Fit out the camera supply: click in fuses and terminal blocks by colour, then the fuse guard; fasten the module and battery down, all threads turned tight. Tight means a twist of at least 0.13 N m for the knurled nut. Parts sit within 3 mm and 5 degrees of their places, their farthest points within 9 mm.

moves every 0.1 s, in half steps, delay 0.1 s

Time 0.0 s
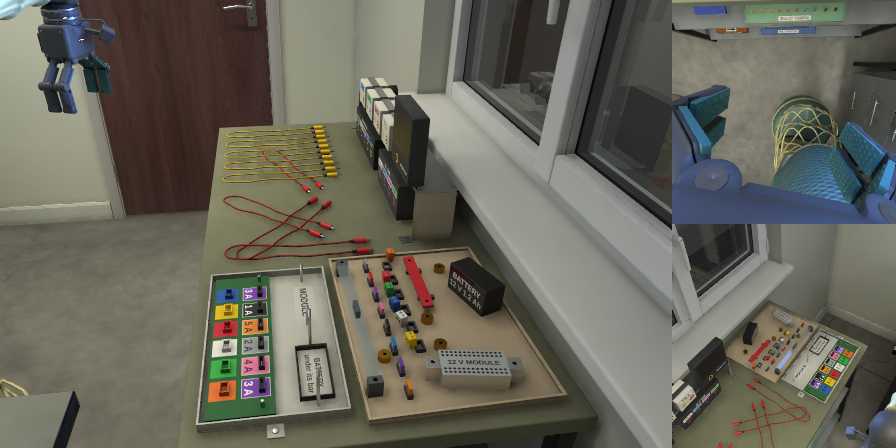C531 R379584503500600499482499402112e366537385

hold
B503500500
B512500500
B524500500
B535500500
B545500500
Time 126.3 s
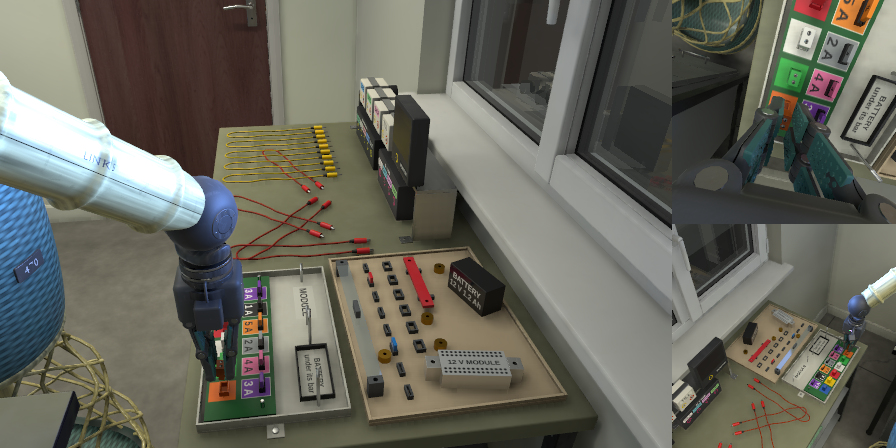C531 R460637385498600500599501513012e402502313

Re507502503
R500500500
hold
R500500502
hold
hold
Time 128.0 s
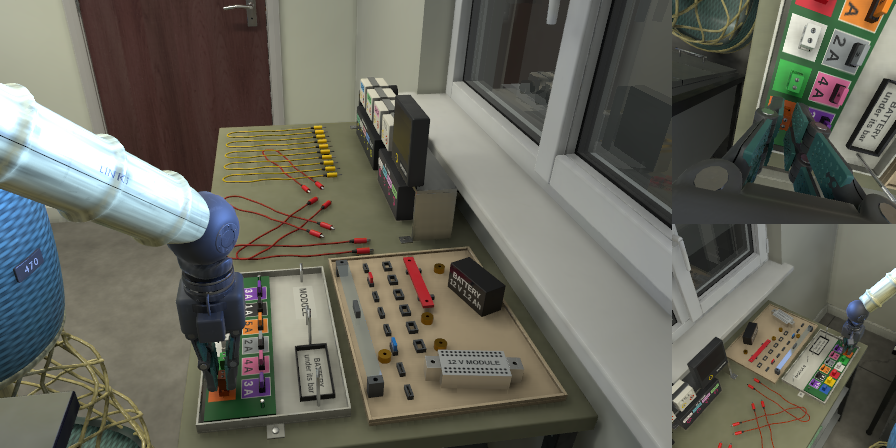C531 R460641386499600500599501513012e406503315

R500528502
R498530502
R500534502
R500536502
R500538502
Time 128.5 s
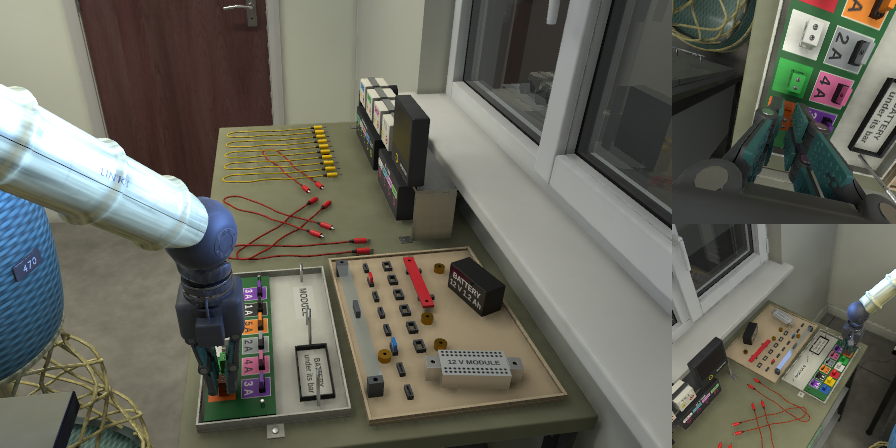C531 R460643386500600500599500513012e407503316

hold
hold
R500520502
R500504502e499506494
R500498502e499504494
R500494502e500498498
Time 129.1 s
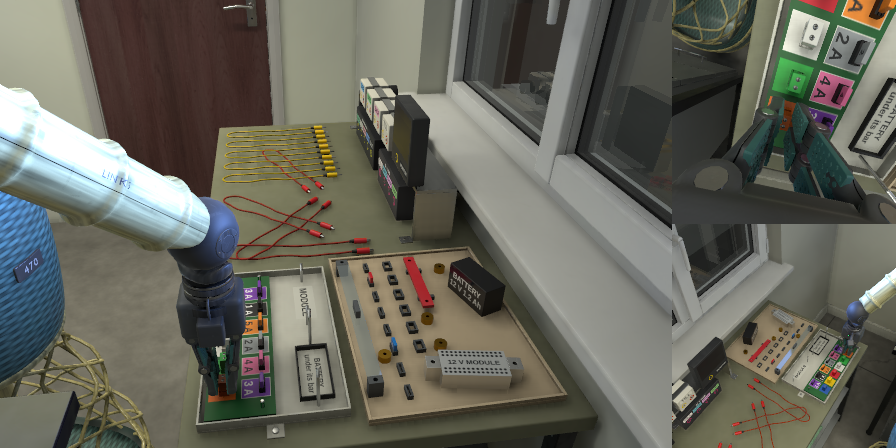C531 R460643385499600500599501513012e406504315

Re500496500
hold
hold
R501492504500500500511
hold
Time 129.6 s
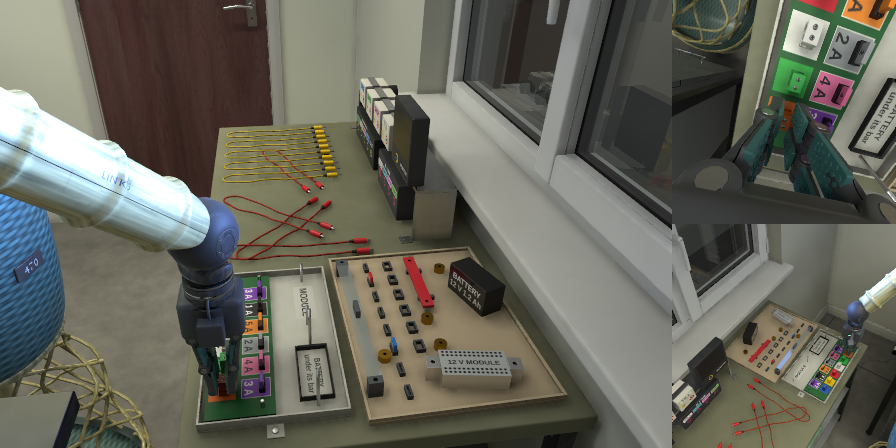C531 R460643385499600500599501513012e406504315

hold
hold
R500490498
R498468500
R512448510
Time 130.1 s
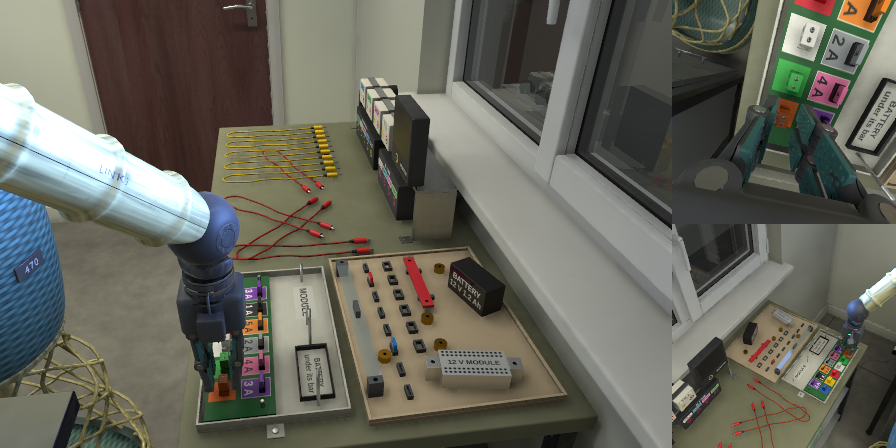C531 R460640386499600500599501513023e406503315

R535440528e497492509
R561452546500500500503e525502528
R579476559e553510546
R586494564500498500505e567518557
R589500566500498500500e570522561
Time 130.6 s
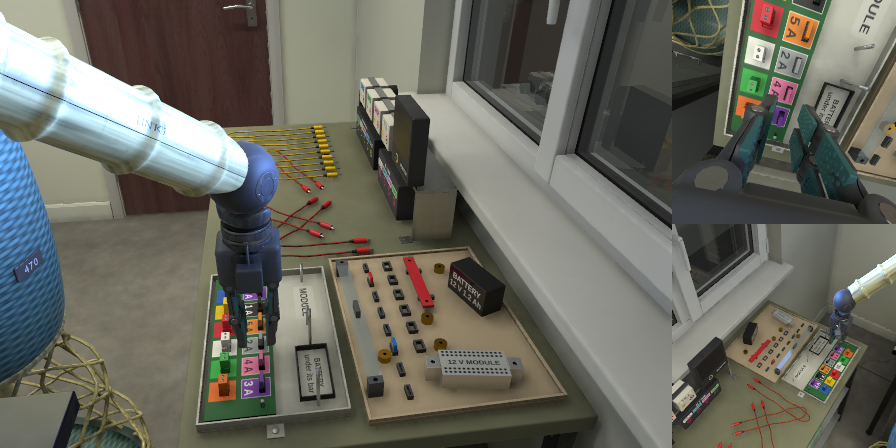C531 R474629396499600500599501513028e408502320

R587500566e568526561
R589500566e566528562
R589502566500498498504e562532562
R588502564
R575504556
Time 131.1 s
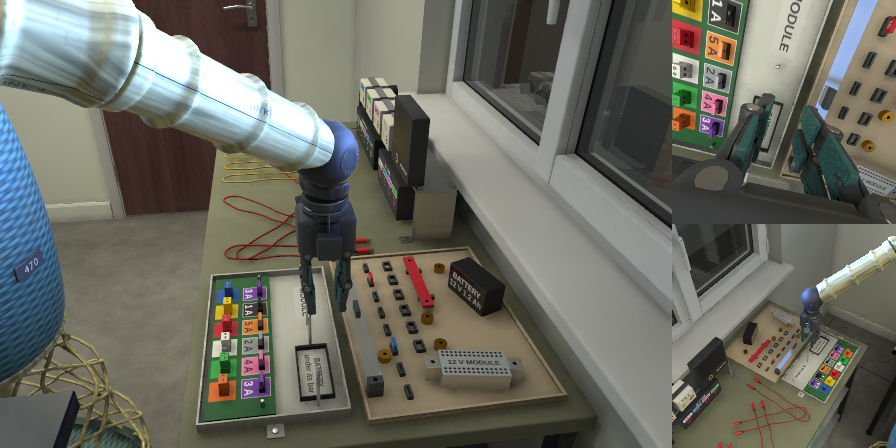C531 R498629413498600499599502515032e427509336

R556508543
R533508525
R514504510
hold
R500500500502500500500
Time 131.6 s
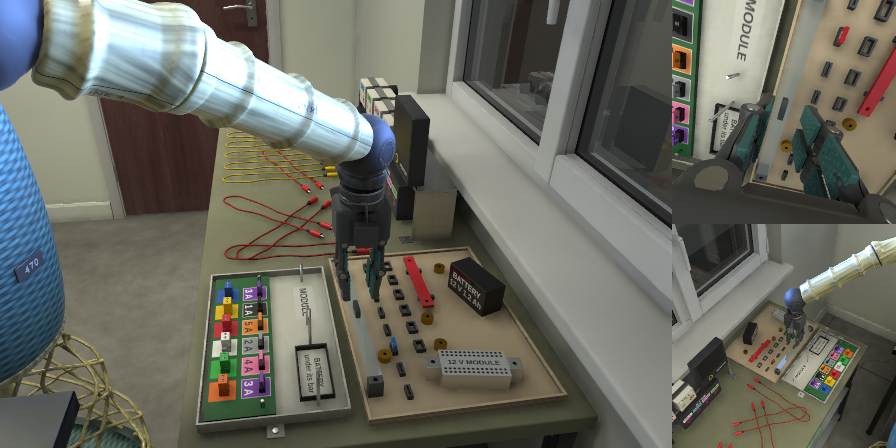C531 R509630421499600499599501515032e435515346

hold
hold
R500498500
hold
R500498498
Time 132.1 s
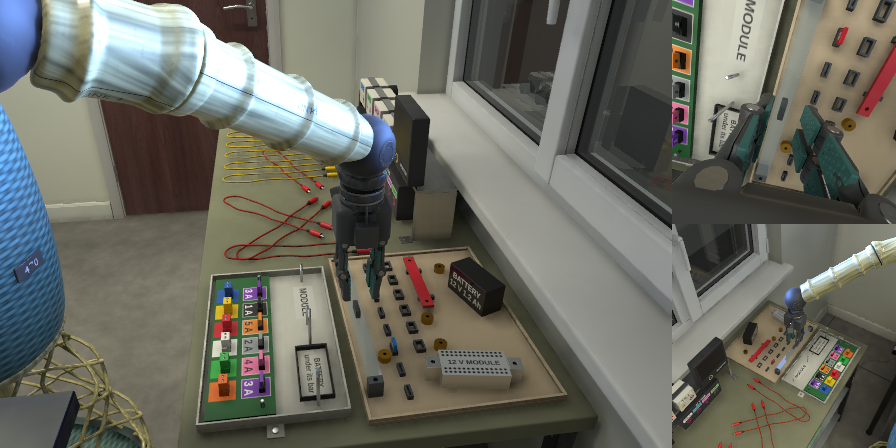C531 R509630421499600500599501515032e436515346

hold
hold
hold
R498518500500500500485
R496536501
R498538500
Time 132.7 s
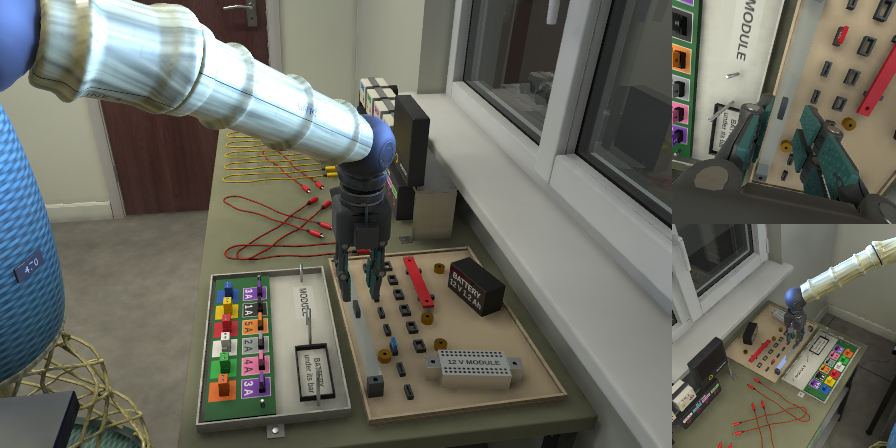C531 R509631421499600500599501515029e436516346

R500530500
R498524500
R498522500e510512498
R500514500
R500506500
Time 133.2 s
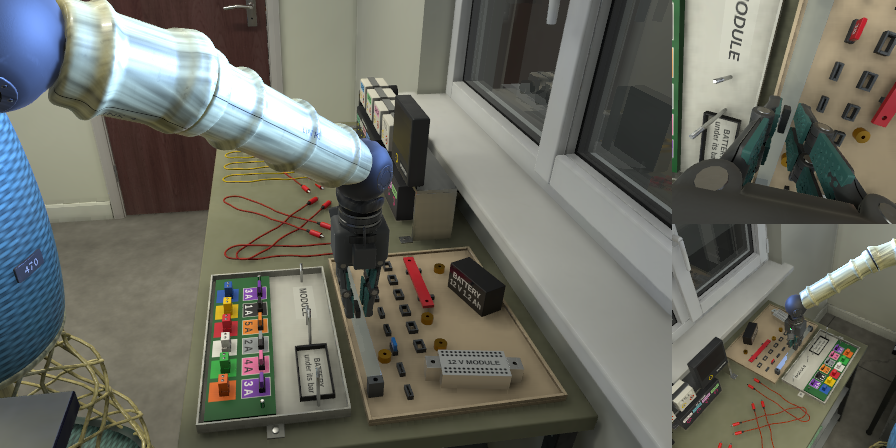C531 R509640421499600500599501515017e439519347

hold
R500500500500498500482
R500500500
hold
hold
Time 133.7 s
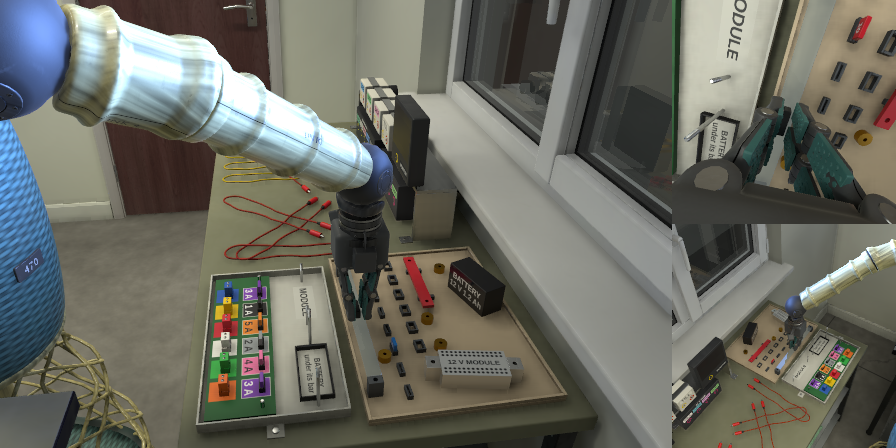C531 R509640421499600500599501515007e439520346

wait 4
R500502500
hold
hold
R500482500
R498458500
R496428501
